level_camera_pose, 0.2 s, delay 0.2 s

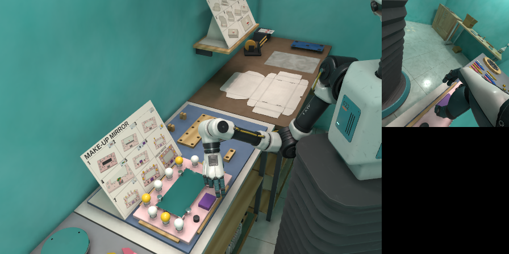R 82 905 830, 11 99 -5, -3 -5 -100, 60, tips 15 9 124, 24 84 126, 6 84 125, -10 40 66, -21 39 60. Base. Camera 1024, -2 60 80, 100 3 0
R521726458511599495497495400060t500500500i500500500m500500500r500500500l500500500 B500500500

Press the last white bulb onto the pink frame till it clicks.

R540723471522598499493500400061l500500501
